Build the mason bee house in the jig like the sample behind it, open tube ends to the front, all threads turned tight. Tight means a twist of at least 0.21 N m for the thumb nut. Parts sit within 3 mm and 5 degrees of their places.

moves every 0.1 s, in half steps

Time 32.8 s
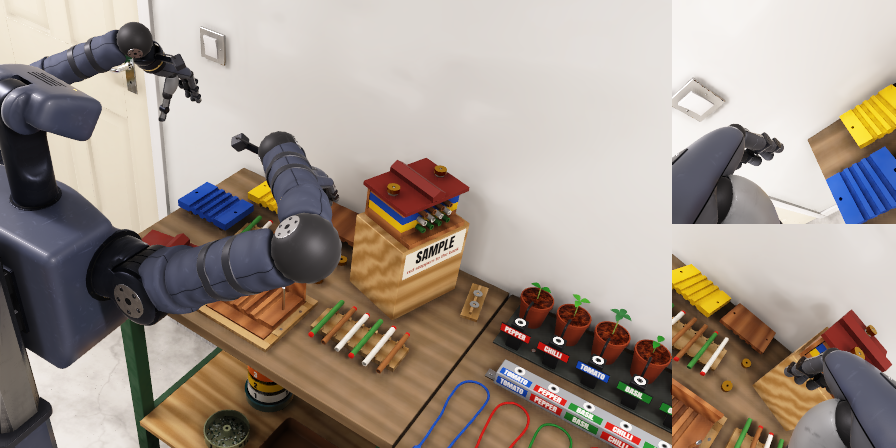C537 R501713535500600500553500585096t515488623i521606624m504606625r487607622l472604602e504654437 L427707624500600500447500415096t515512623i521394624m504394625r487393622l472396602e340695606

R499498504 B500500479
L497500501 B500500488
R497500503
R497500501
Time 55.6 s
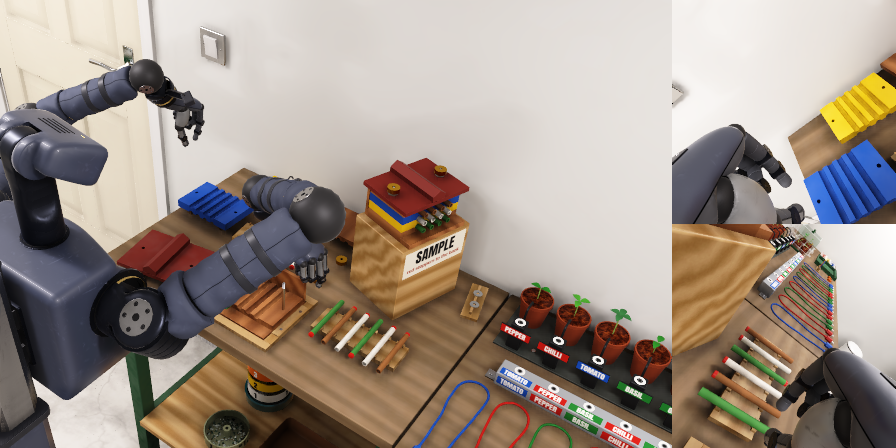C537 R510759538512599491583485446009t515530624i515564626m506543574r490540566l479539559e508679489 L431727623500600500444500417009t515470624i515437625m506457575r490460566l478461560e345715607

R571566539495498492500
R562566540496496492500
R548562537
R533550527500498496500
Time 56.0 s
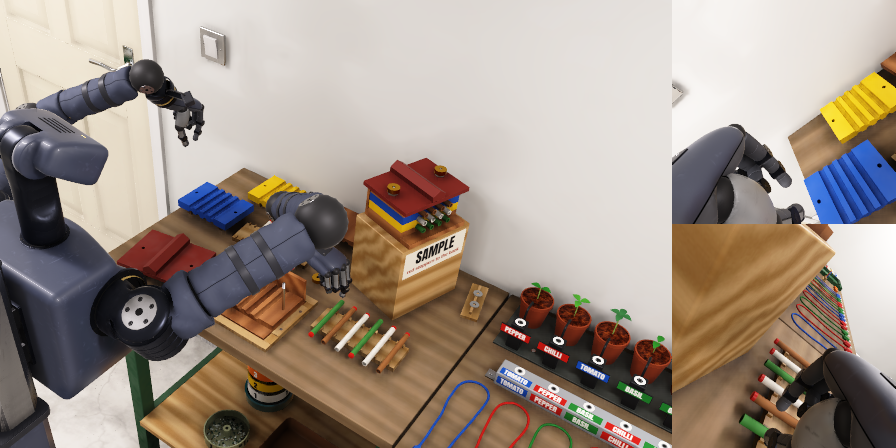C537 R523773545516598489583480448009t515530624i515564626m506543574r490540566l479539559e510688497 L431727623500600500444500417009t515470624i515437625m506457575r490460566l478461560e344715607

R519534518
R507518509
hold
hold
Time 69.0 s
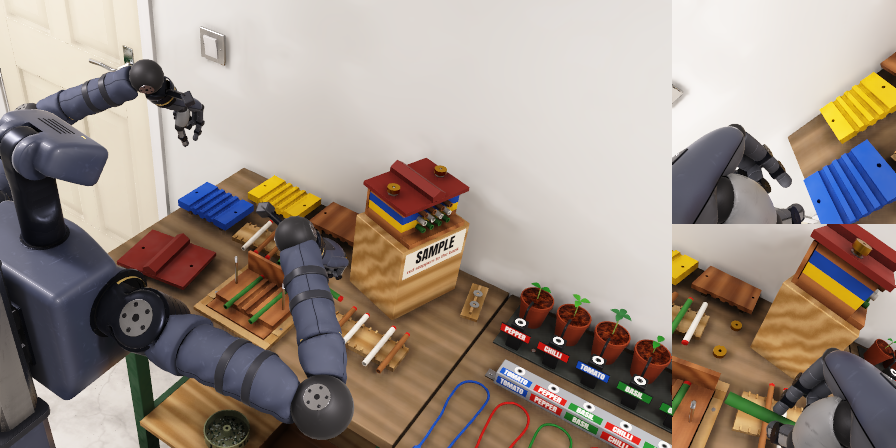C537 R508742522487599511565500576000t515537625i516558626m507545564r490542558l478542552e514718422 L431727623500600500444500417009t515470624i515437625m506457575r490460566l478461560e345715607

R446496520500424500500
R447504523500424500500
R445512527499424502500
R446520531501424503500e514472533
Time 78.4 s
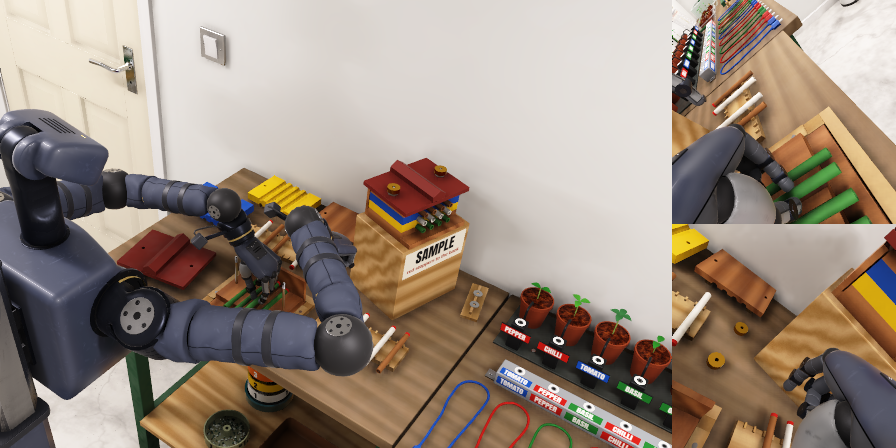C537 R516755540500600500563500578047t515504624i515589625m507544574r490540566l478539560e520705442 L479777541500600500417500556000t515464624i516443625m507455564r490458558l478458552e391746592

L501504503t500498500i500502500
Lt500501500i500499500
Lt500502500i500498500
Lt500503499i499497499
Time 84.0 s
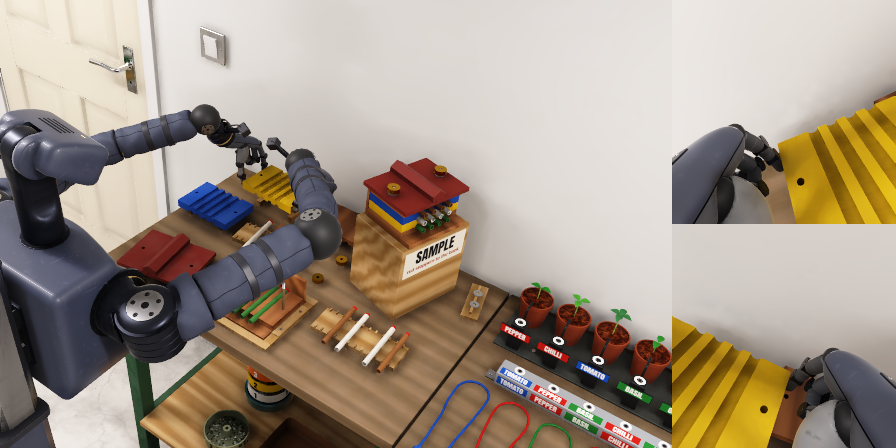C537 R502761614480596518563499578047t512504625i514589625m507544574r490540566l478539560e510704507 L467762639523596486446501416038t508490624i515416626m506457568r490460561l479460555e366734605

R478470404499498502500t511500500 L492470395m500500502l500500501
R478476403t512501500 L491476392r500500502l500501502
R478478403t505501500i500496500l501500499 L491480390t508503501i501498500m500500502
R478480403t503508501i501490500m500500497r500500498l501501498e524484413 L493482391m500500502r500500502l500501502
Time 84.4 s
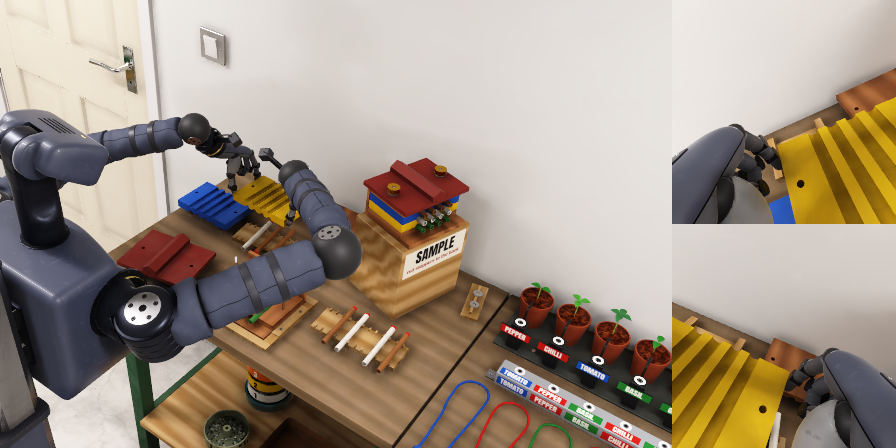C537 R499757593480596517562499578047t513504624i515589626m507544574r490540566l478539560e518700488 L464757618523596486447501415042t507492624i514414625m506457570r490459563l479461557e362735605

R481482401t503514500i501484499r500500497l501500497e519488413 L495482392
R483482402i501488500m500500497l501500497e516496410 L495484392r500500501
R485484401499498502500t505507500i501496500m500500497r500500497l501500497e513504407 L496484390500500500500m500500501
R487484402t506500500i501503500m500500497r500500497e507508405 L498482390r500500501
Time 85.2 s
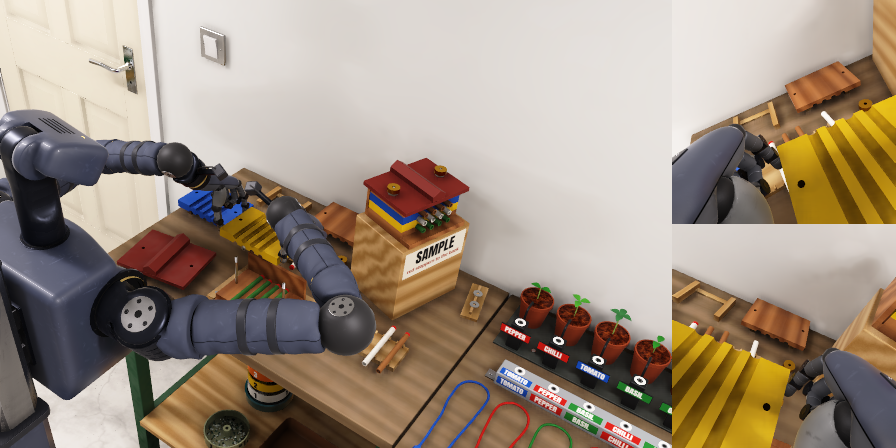C537 R497750551479596517562499578037t509512624i514583626m507544567r490541560l479540554e521704447 L462751575523596486447500415043t509492624i513413625m506457573r490459565l479461559e374733603

R493504416t506495501m500500502r500500502l500500502 L503504405e554484481
R494518434m500500503l500499502 L504516425500500500500e542476485
R494526459t507495500i502503500r500500502l500499502 L505524453i502499500e524484492
R492526482i502503500m500500502r500500502 L503524475e510488497
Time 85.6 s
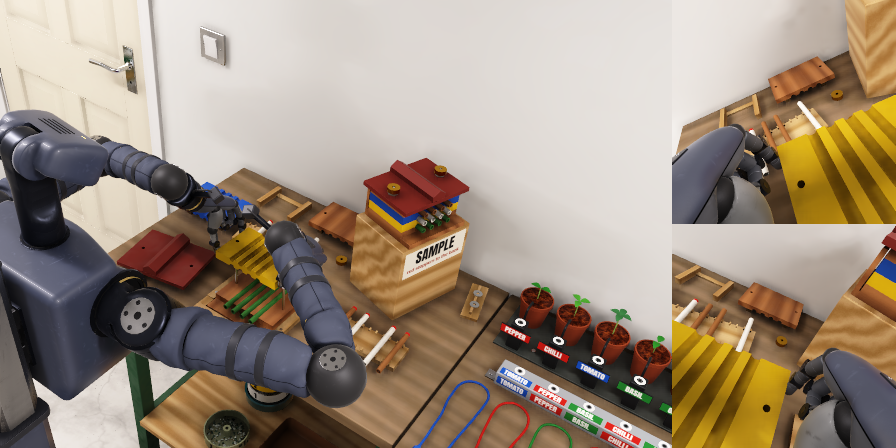C537 R497753536479596517561500579039t508510624i513585625m507544570r490541562l479540556e518713432 L462753560523596487448501415043t508493624i513413625m506457573r490459565l479461559e382729600

R492516497m500500502l500500502 L502516488e502492501
Rr500500502
L504500495
R494500500m500500501
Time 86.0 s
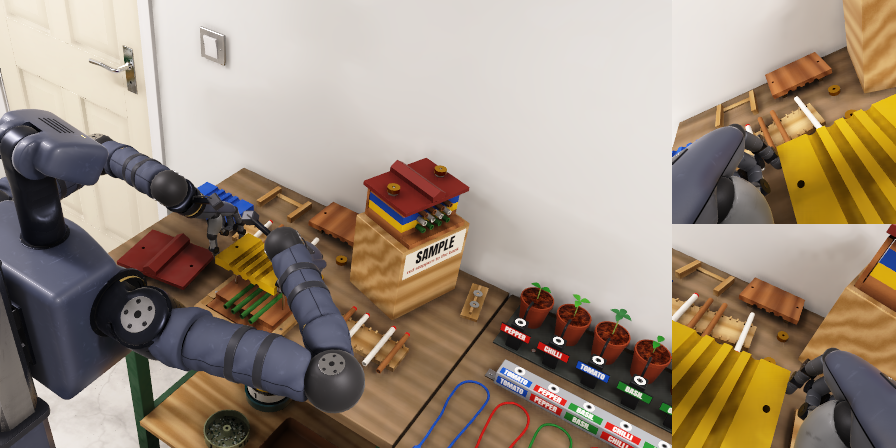C537 R497755535479596517561500579041t509509624i514586625m507544572r490541564l478539558e518713431 L462756559523596486448500415043t509493624i513413625m506457573r490459565l479461559e382728600

Ri501503500 L504498495
R490500498503500499500 L503496492501500498500
R489500496 L500496489501500496500
R491502495 L502502490
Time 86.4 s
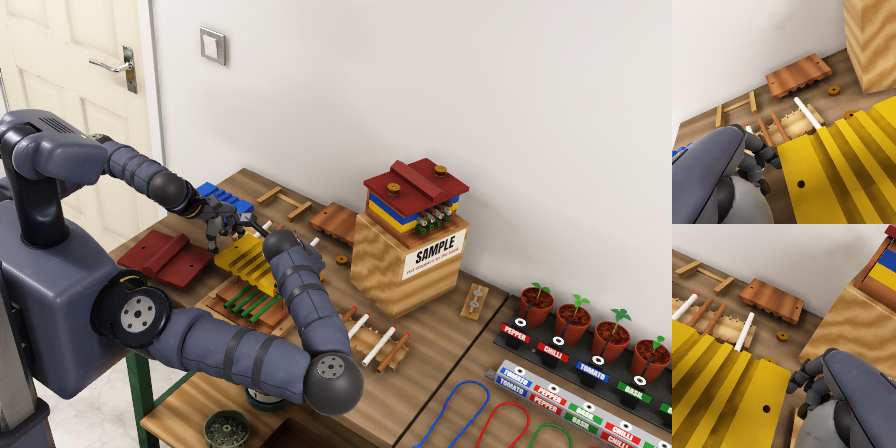C537 R496755534479596517561499579042t509509624i513587625m507544573r490541564l478539558e518714430 L461756558524596487448501415043t508493624i514413625m506457573r490459565l479461559e382728600

R492506499502500501500 L503506492
R493510502 L504508495
R493512502 L503510497
R493512502 L504510495
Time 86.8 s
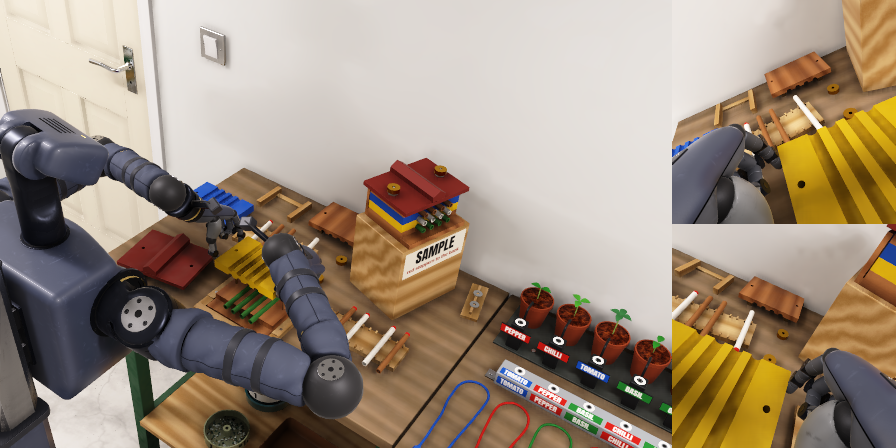C537 R496758534480596518562498579042t509508624i513587625m507544573r490541564l478539558e517715429 L461758558524596487448501415043t508493624i514413625m506457573r490459565l479461559e382729600

R493510502 L502510494
hold
hold
hold
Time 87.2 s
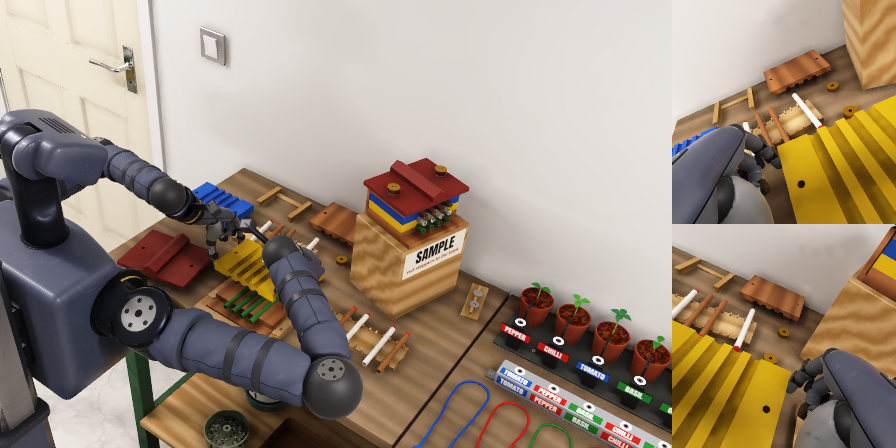C537 R496759534480596518562498579042t508508624i513587625m507544573r490541564l478539558e517715429 L461759558524596487448501415043t508493624i514413625m506457573r490459565l479461559e382730600

R493512502 L504510495
R493522502 L504522495
R493528502 L503526497
R493530502 L503528497
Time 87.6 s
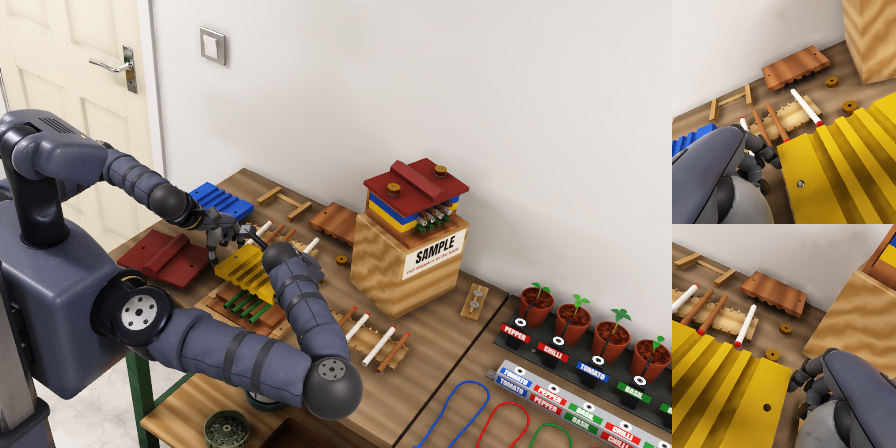C537 R496763534480596518561498579045t508507624i513589625m507544573r490541564l478539558e517716429 L461763558524596487448502415043t508493624i514413625m506457573r490459565l479461559e381732600

R493532502 L503530497
R495532502 L503530497
R495532502 L503530497500500500500
R495532502t506499501 L503530497
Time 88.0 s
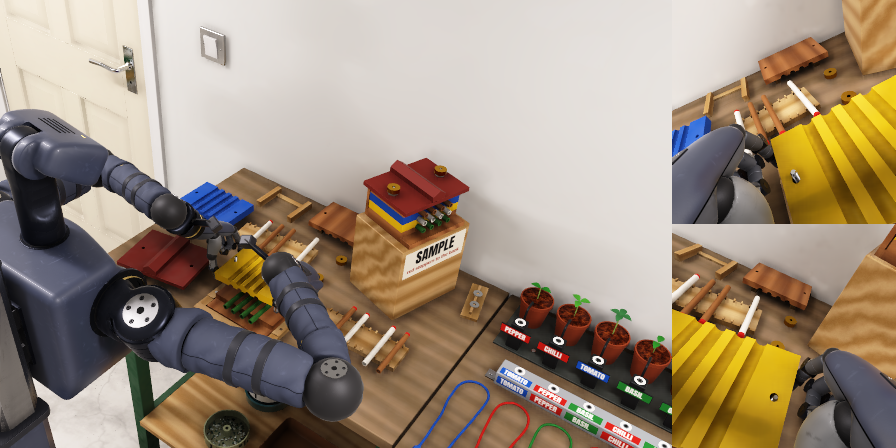C537 R496769534479596518561498579045t510506624i514589625m507544573r490541564l478539558e518717430 L461770558524596487448502415045t510494624i514412625m506457573r490459565l479461559e380736600

R495530502 L503530497t506501500m500500501e498510499
R496530500 L501530498
R496528500500500500500 L501528498
R496524500 L499526497
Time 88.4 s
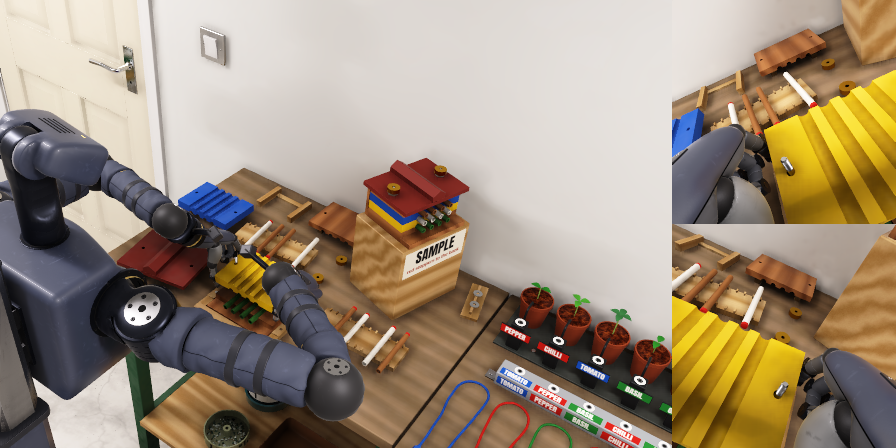C537 R496775535479596518561499579046t510505624i514589625m507544573r490541564l478539558e518718430 L461776558524596487447501415045t511494624i515412625m506457573r490459565l479461559e379739600

R500514500 L498516499
R503506497 L495504502
R510500491 L489500507
R515498488 L483498511
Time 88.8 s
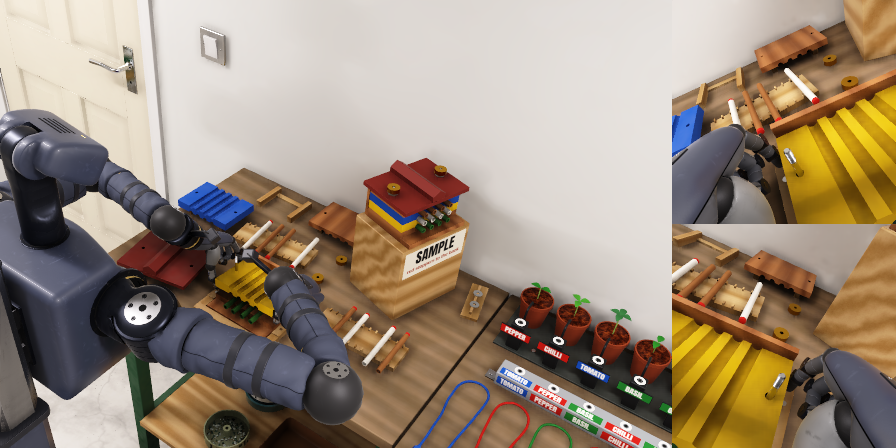C537 R498777533479596518561499579046t514505625i514589625m507544573r490541564l478539558e518719429 L460777559524596487447502415046t514495624i515412625m506457573r490459565l479461559e377740600

R518496485t501499500m500500502r500499502l500500501 L480498514t501501500i500499500m500500501r500500501l500500501
R520494486i501500500 L480496514
R517482489 L487494517501504503500
R512468496 L495492519501510503500
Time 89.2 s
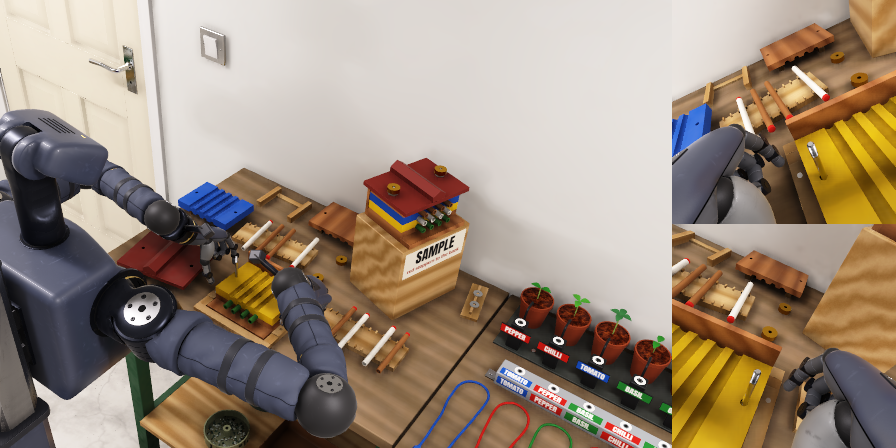C537 R501774531479596518561499579047t515504625i515589625m507544575r490540566l478539559e515720424 L457776563523596487446502416047t515495624i515411625m506457574r490459566l479461560e373739602

R511452504497504501500 L500492528502514505500
R515438518496510500500 L502494535504520506500e472474513
R518438545489520500500e529450571 L504494540506522507500
R519448571485530501500t500503500i499495500e538424612 L504492540506524507500t500495500i500505500
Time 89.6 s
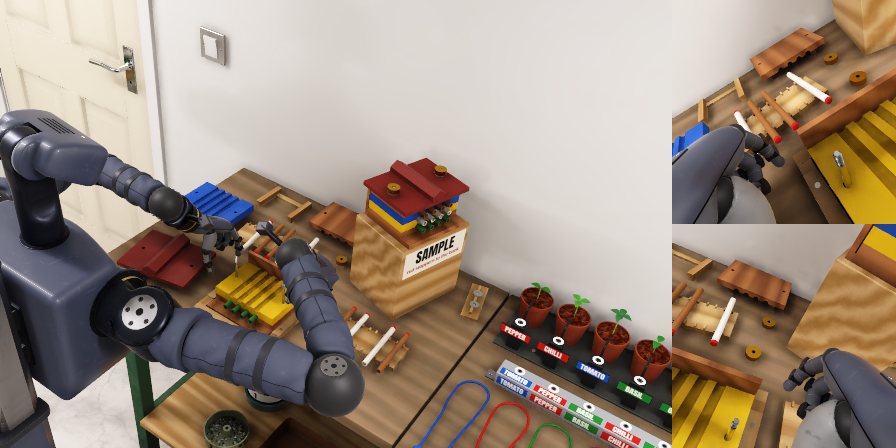C537 R505762537480597515569503572047t515504625i515589625m507544575r490540566l478539559e518715431 L457775570517598488434502425047t515495624i515411625m506457574r490459566l479461560e367735604

R517466592483540500500t500511500i499487500e533416642 L504492540504524506500t500487500i500512500
R513484603482546502500i500487500e518424660 L503490539504522506500i500512500
R509498608484550503500t500510500i500488500e500436666 L503486539506522507500t500488500i500512500
R509508608486552503500t500509500i500488500 L504486540507524505500t500491500i500512500
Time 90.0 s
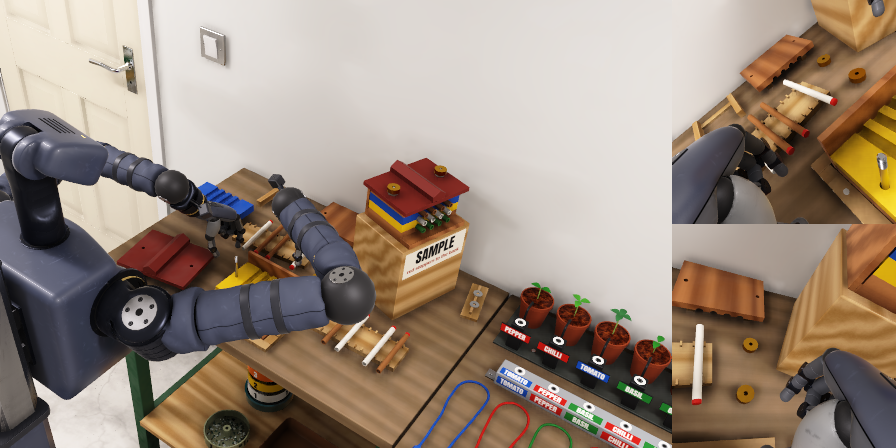C537 R508759559482598509589512543028t515516625i515574625m507544575r490540566l478539559e522699463 L457772578510599489422501437025t515481624i515425625m506457574r490459566l479461560e362731606

R509516608486554503500t500509500i500489500 L505484538507524505500t500492500i500512500
R507522607488558504500t500509500i500495500 L503482537507524505500t500492500i500505500
R506526605488560504500t500504500 L503482537507524505500t500493500i500505500
R508530599490562505500t501508498i501490498m500500499r500501499e437514641 L503480537509522505500t501494499i501509498m500500499r500500499l500500499
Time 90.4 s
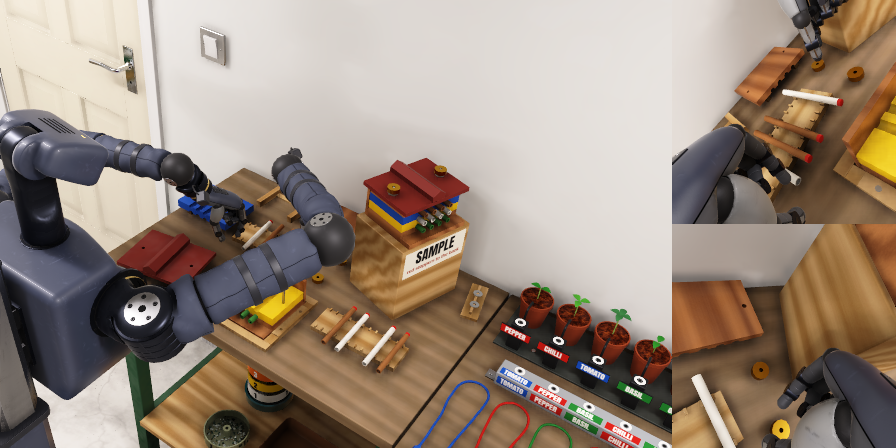C537 R509764581482598507598518500015t515524625i515566625m507544575r490540566l478539559e514697496 L458769587504600493412500452012t515472624i515434626m506457574r490459566l479461560e358727607

R508532593492560504500t500503500i500497500m499500500 L503478537509522505500t500499500i500503500m500499500r500501500l500499500
R507534584494556504500t501507499i501495499m500500499l501500500 L504478536508524503500t500495499i500505499m500500499l500500499
R505536568494546504500t501516496i502488496m500500497r500500498l501500498 L504482536508522503500t501487496i502512496m500500497r500500498l500500498
R505534551497536503500t500501500i500499500m500499500r500500501l501500500 L503488531508520503500t500499500i500501500m500500501r500499500l500500501
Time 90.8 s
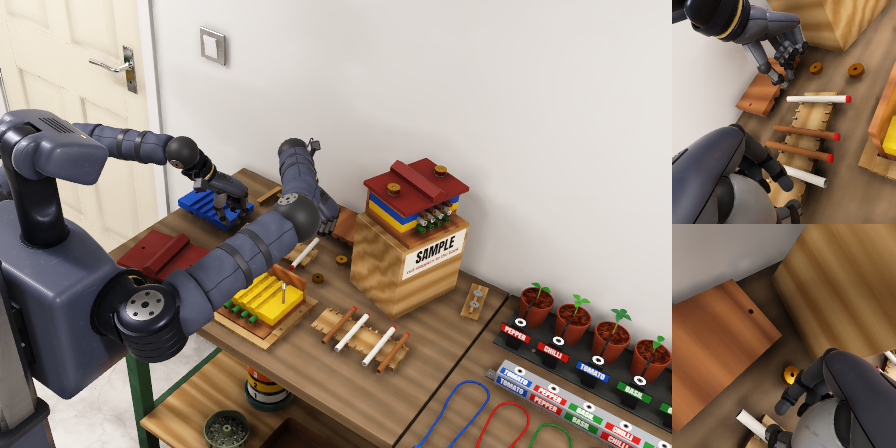C537 R510772598481598508591520463000t516537622i517555623m506544572r491541565l479540558e498706521 L459765595501600498405500468000t516463622i517446623m506456572r490460565l478461558e357724607

R503530531499522502500t500505499i500495499m500500499r500500499l500500499 L502496522506514502500t500504501i499494501r500500501
R503524516500512500500t499492503i498510503m500500502r500500501l500500501 L502504511504508501500m500500502
R500512504 L500504504502504501500i499495501
Rt500495501
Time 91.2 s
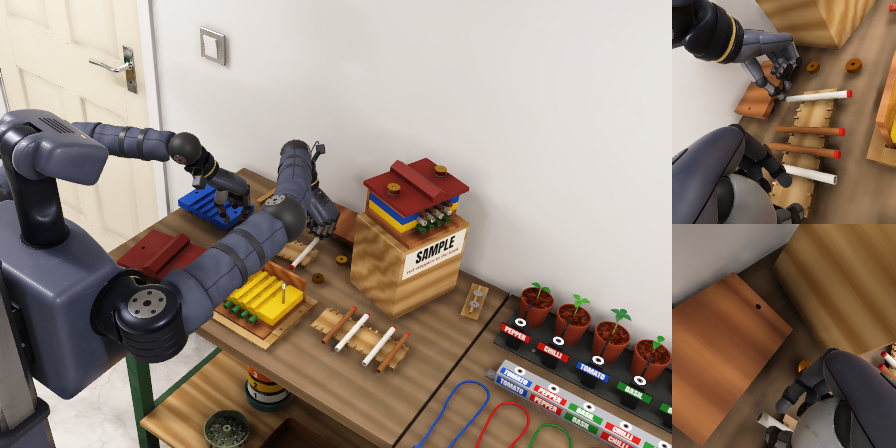C537 R510776601481598509587521455007t515531625i515562625m506544574r491540565l479539559e492712528 L459765597500600500404500473009t515470624i516437625m506456574r490460566l478461560e357724607

Rt500498500 L498500499
Ri500501500
R502500501
hold
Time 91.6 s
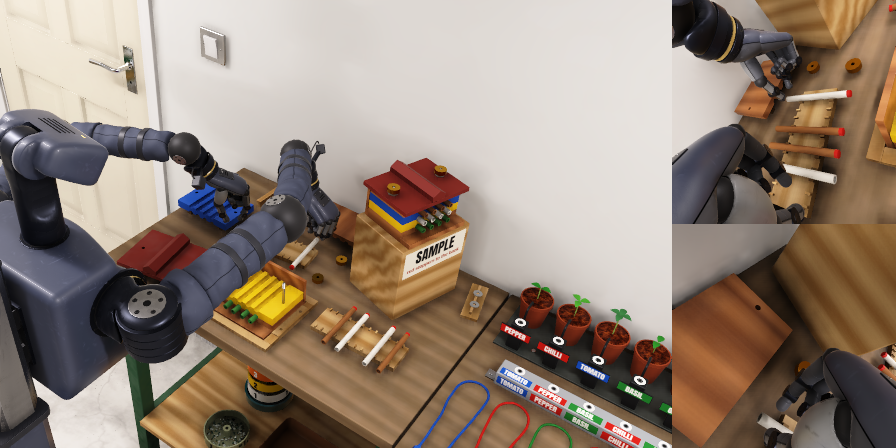C537 R510776601482598509587521456009t515530624i515563625m506544574r491541566l479540559e492712528 L459765597500600500404500473009t516470624i515437625m506456574r490460566l478461560e357724607

R500504500
R498510499
R496518499
R498524499500502500500
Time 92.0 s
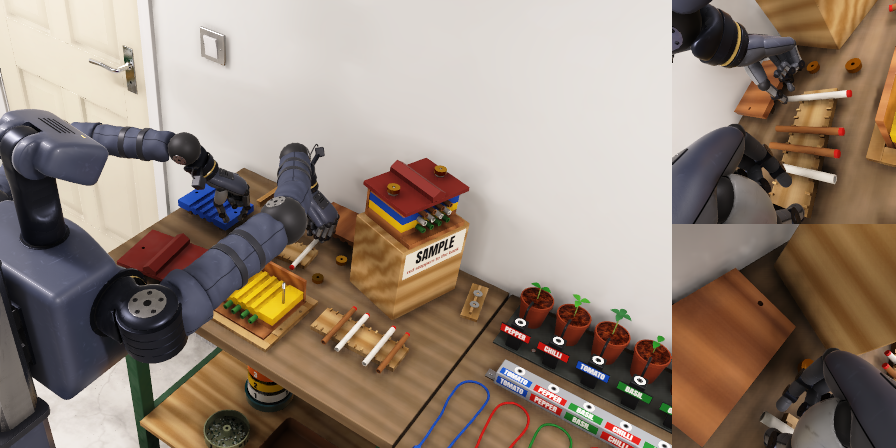C537 R510779601482598509587521456009t515530624i515563625m506544574r491541566l479540559e492713528 L459765597500600500404500473009t516470624i515437625m506456574r490460566l478461560e357724607

R498524499
R497518501
R498510499t500505500i500495500
R500504500
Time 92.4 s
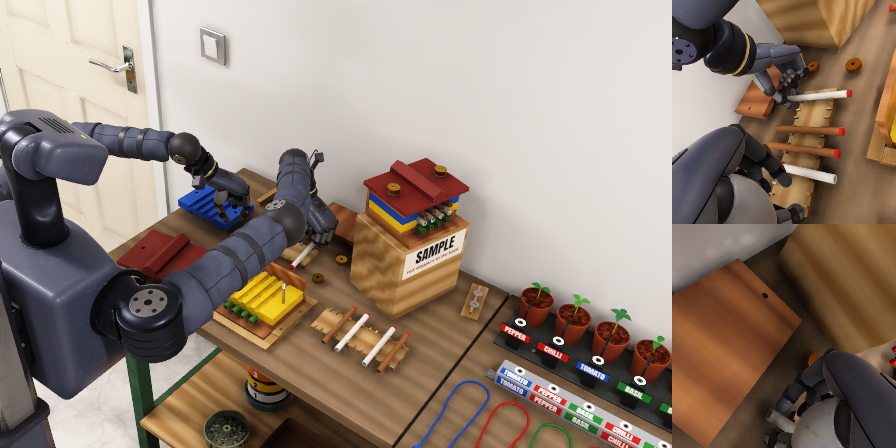C537 R510782601482598510587521455006t515532624i515561626m506544574r491541566l479540559e492715528 L459765597500600500404500473009t516470624i515437625m506456574r490460566l478461560e357724607

Rt500505500i501495500
Rt500505500i501494500
Rt500501500i500498500
Rt500505498i500495498m500500499r499500499
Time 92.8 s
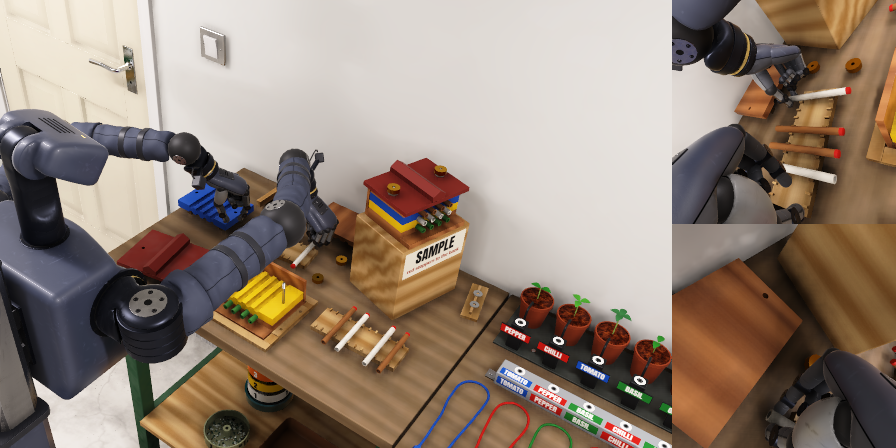C537 R510782601482598510587521455002t515534625i516558626m506544574r491541566l479540559e492715529 L459765597500600500404500473009t516470624i515437625m506456574r490460566l478461560e357724607

Rt501507497i501493497m500500497r499500497l500500497
hold
R499490497500496500500t500509498i501492498m500500497r500500497
R498472493500492500500m500500497r500500497l501501498
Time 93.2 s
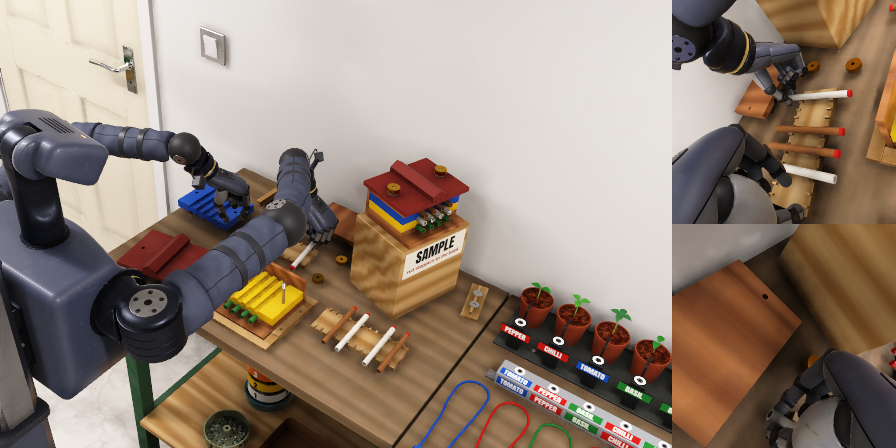C537 R510781601481598509588521457001t515535624i516557626m507544571r490540562l479540556e492715528 L459765597500600500404500473009t516470624i515437625m506456574r490460566l478461560e357724607

R494458481501478498500m500500497l501501498e531456469
R483450464500456496500t501508498m500500497r500500497l500501498e547440447
R473454452500438496500e555438431
R467462445500426496500m500500497r500501498l500500498
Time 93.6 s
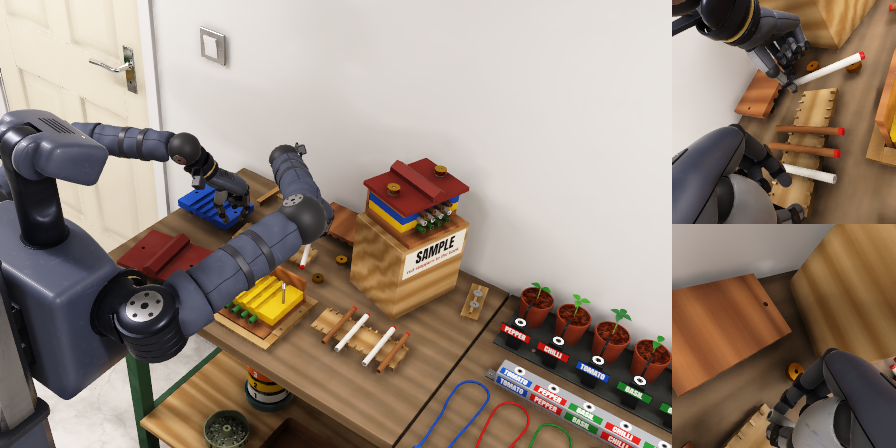C537 R506771593483598503598518490001t515535625i516557626m507544568r490540559l478541554e501704518 L459765597500600500404500473009t516470624i515437625m506456574r490460566l478461560e357724607

R461470443500422496500
R459476444500422496500
R457480444500422496500m500501498r500501499l500501499e540476421
R455480443500420496500e536480420 L500500500
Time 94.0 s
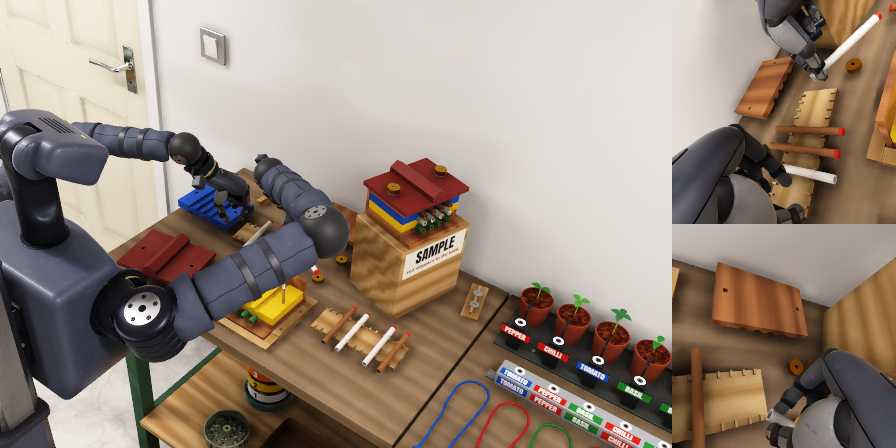C537 R497766580488599494588514546001t515535625i516557626m507545565r490542558l478541552e511697501 L459765597500600500404500473009t516470624i515437625m506456574r490460566l478461560e357724607

R455480443501420496500e532486418
R455478443503422497500
R455478443503422497500
R453476442503422497500
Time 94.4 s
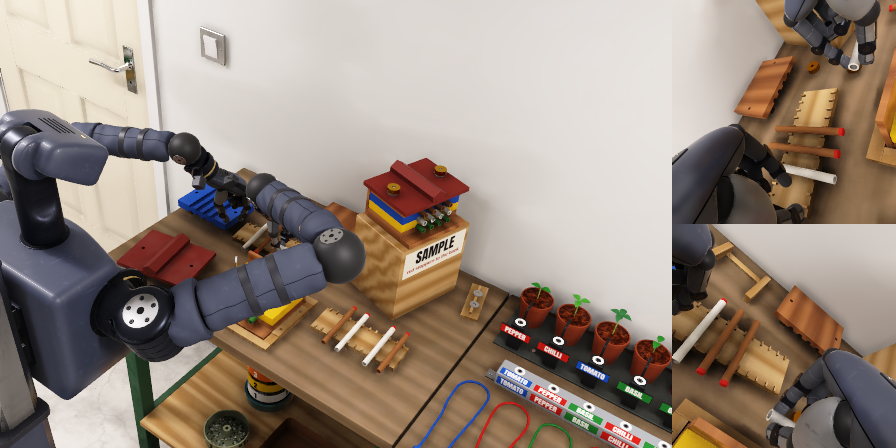C537 R488761568496600491548510587001t515535625i516557626m507545565r490542558l478542552e518696483 L459765597500600500404500473009t516470624i515437625m506456574r490460566l478461560e357724607

R453474442504422500500e520510418
R452474444504420500500e513508424
R451474443504420500500
R451476443504422501500
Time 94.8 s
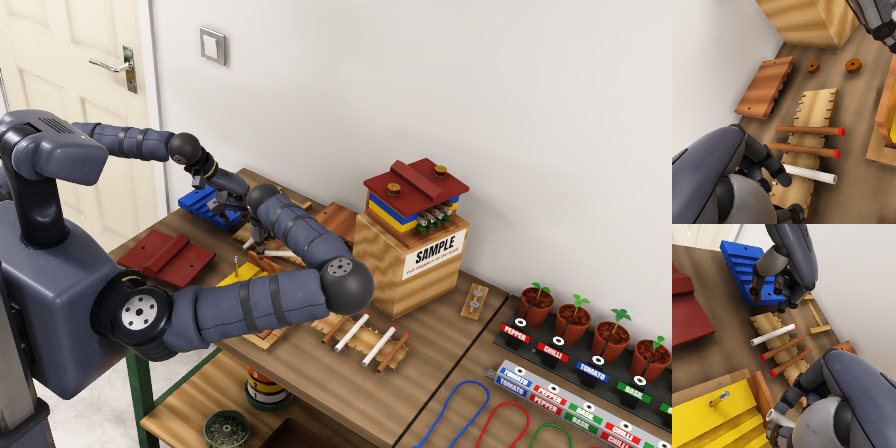C537 R478756556501600495492506599001t515535625i516557626m507545564r490542558l478542552e521698467 L459765597500600500404500473009t516470624i515437625m506456574r490460566l478461560e357724607

R451480443503422503500
R451488443503420503500
R451504443503420503500
R452524446503424503500e506528485
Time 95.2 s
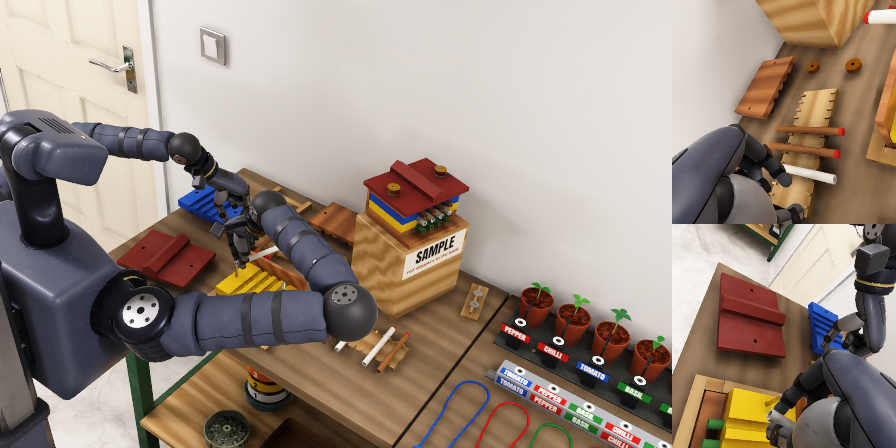C537 R467755544502600499438502579001t515535625i516557626m507545564r490542558l478542552e523704458 L459765597500600500404500473009t516470624i515437625m506456574r490460566l478461560e357724607

R459550455502436505500e505530498
R471572470500454504500e505532508
R483576483499474502500
R493560491499488502500t502508498
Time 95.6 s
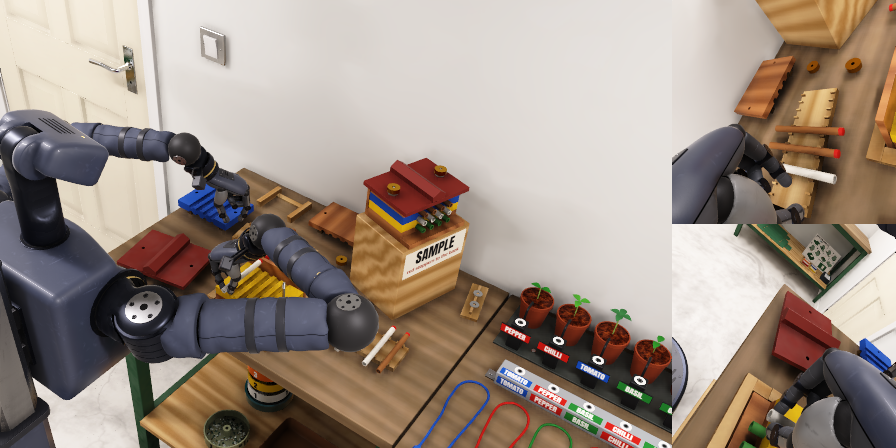C537 R462769538501600500418500557001t515535625i516557626m507545564r490542558l478542552e524710459 L459765597500600500404500473009t516470624i515437625m506456574r490460566l478461560e357724607

R497536497
hold
R500502500
hold
hold
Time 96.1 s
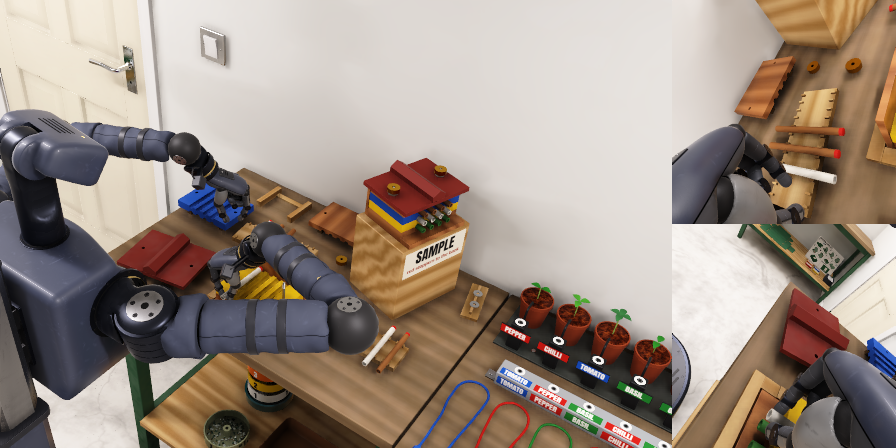C537 R462772538500600500418500557001t516535625i516557626m507545564r490542558l478542552e524712459 L459765597500600500404500473009t516470624i515437625m506456574r490460566l478461560e357724607

R503502503501500498500 L510504508500510500500
R504506506503500497500 L521510518500522500500
R504510506 L530516528500532500500
R504512506 L533522531500538500500
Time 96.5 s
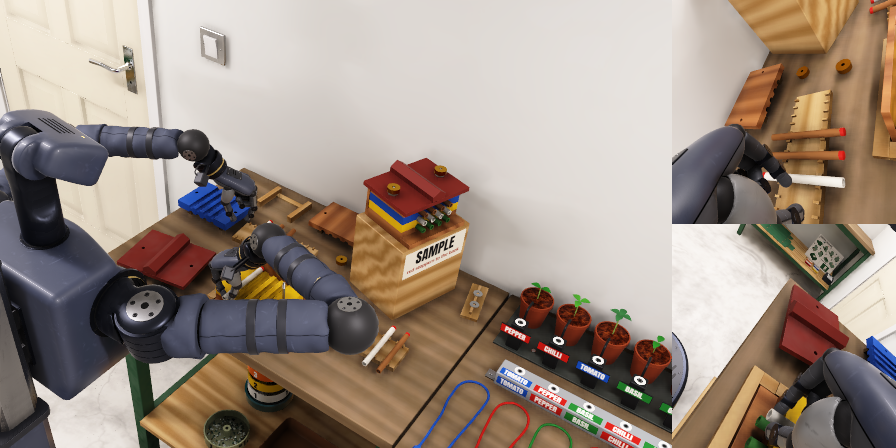C537 R463773539501600502418500557001t516535625i516557626m507545564r490542558l478542552e524713460 L464768602500600500400500491009t516470624i515437625m506456574r490460566l478461560e359726607

R503512503 L535520532500540500500
R502510501t501506498i501494498 L536516530499540497500
R500504500t500502499i500498499 L536512530501538498500
Rt500499500i500501500 L535510532502538501500
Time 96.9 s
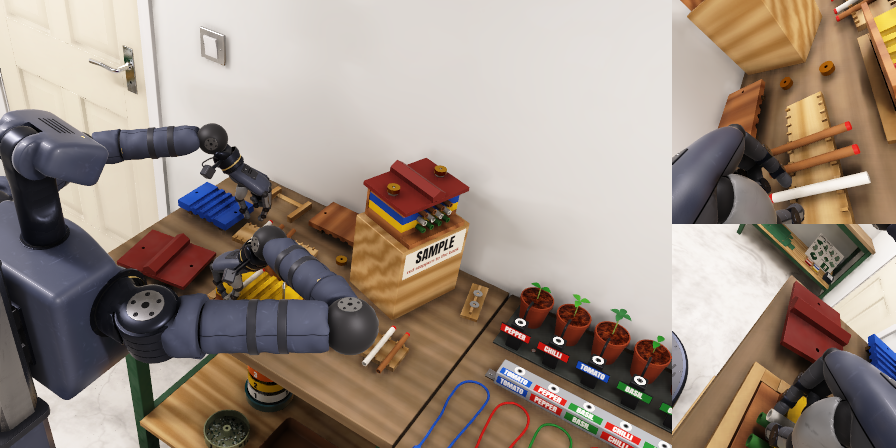C537 R463775539501600502418500557002t515534625i516558626m507545564r490542558l478542552e524713460 L471771608500600500402500519009t516470624i515437625m506456574r490460566l478461560e368730605

R500500500t500498500i500502500 L535510532502540501500
R501498498t500497500i499503500 L533510531501538498500
R503484497t500496500i499504500 L525516524501530498500
R508468490t500497500 L515520516500520500500
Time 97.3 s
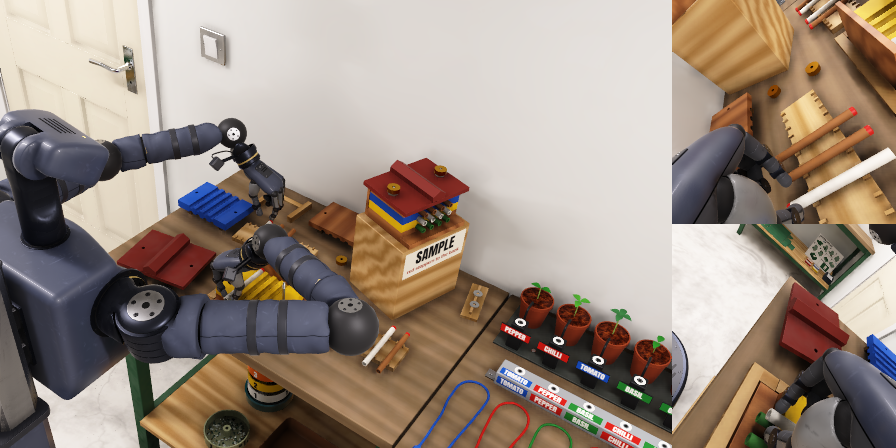C537 R464773539501600502418500557008t515531625i515562626m507545564r490542558l478542552e524713460 L478774614500600500410501543009t516470624i515437625m506456574r490460566l478461560e383731599

R525460473t500499500m500500502r500500501l500499501 L507512509502510501500
R546460455500498500500t500499500i500502500m500499505r500499504l500498504 L503504503
R566472443m500500504l500499503
R577486441m500499506l501499505
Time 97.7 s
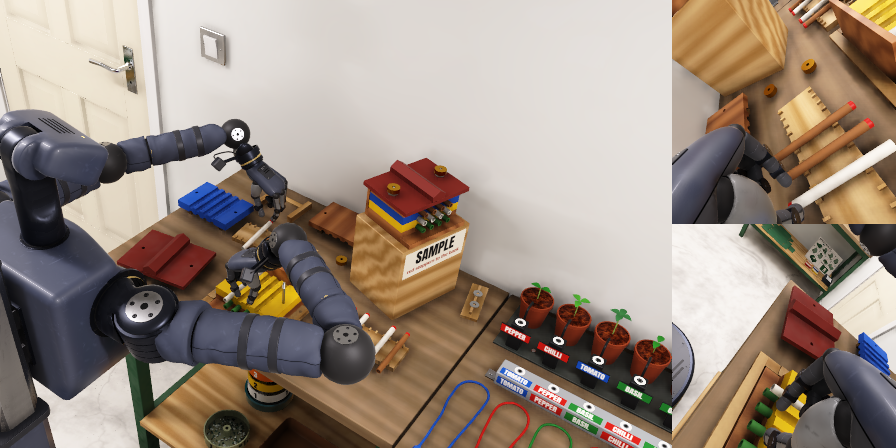C537 R475766529501600502417500556010t515530625i515564626m507544569r490541561l478540555e523714445 L478775615500600500411500545009t516470624i515437625m506456574r490460566l478461560e386732598

R585498444497498501500m499499505r500500502l501499504 L500500500500500500500
R588506452r500500502
R593510462r500500502
R598512470498498499500m500500501r500500502l500500501
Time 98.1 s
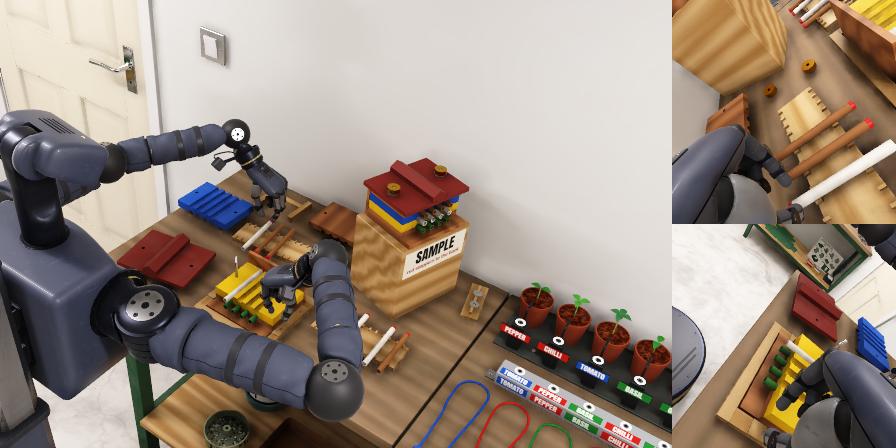C537 R494767519500600502417499555009t515529625i515564626m506543573r490541564l479539559e518719430 L478775615500600500411500545009t516470624i515437625m506456574r490460566l478461560e386732598

R600512484r500500502
R600512494498498499500e502494511
R600514507r500500502e510488529
R599516515498498499500
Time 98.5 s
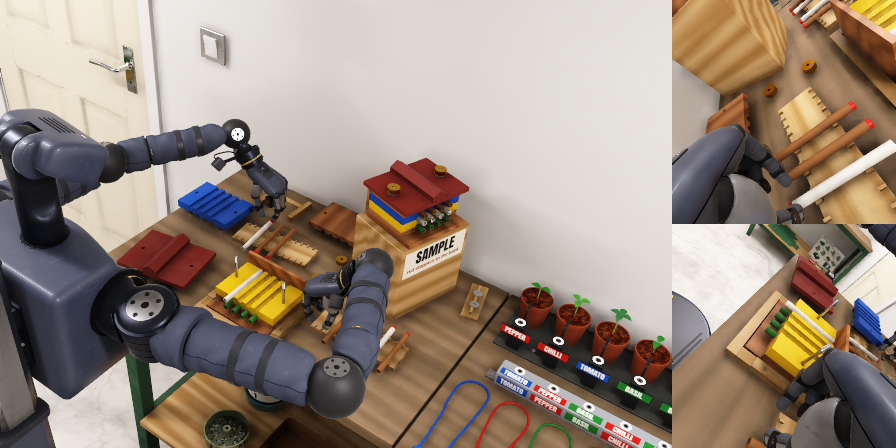C537 R516770519500600501416499554009t515529625i515564626m506543574r490541566l478539559e519718432 L478775615500600500411500545009t516470624i515437625m506456574r490460566l478461560e386731598

R590518521
R575518521
R553520517
R530518511
